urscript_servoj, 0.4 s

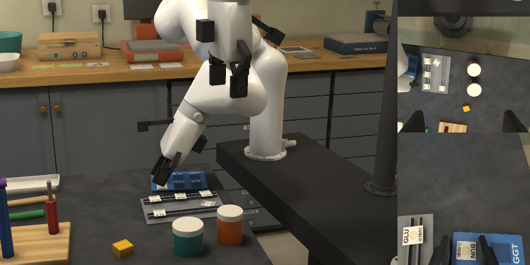R joints 170 -43 -110 131 93 -64 -52, 439 -116 47, 48 -11 -87, -20 -98 1, 36. L joints 51 -19 -14 117 -5 82 -141, 375 115 302, 0 0 -100, 0 100 0, 89. Camera 747 982 536, -32 -89 -33, -94 34 0
servoj([2.9750, -0.7423, -1.9204, 2.2780, 1.6167, -1.1253, -0.9062]) # right
rq_move(152) # right
servoj([0.8894, -0.3399, -0.2378, 2.0424, -0.0792, 1.4309, -2.4654]) # left
rq_move(0) # left

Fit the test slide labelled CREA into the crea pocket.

servoj([2.8935, -0.6635, -1.7859, 2.4709, 1.4469, -1.0230, -0.9262]) # right
